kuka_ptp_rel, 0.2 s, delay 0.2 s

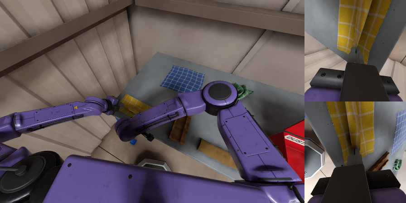R joints 94 -11 69 104 -77 -118 89, 368 84 28, 57 -22 -79, 74 -29 61, 2. L joints 69 88 86 136 -122 -50 -33, 446 256 29, 57 -23 -79, -73 29 -61, 2. Torso joints 747. Base. Head 9 56. Camera 120 11 601, 55 8 -83, 15 -99 0

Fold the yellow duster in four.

R: PTP_REL {A1 0.05, A2 -0.07, A3 0.04, A4 0.01, A5 0.10, A6 -0.04, A7 0.05}
R: GRIP(0.0)
L: PTP_REL {A1 0.08, A2 0.11, A3 0.07, A4 0.05, A5 0.29, A6 0.00, A7 -0.19}
L: GRIP(0.0)
